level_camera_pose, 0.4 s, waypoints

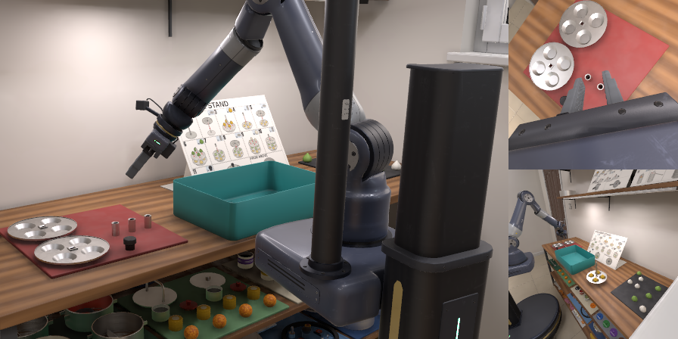R -282 379 1390, -62 79 -2, -4 0 100, 31. Base. Camera 543, 1 26 97, 100 -3 0
R429595597438579498496500600031 B500500500

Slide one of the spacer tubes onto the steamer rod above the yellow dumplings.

R429627597
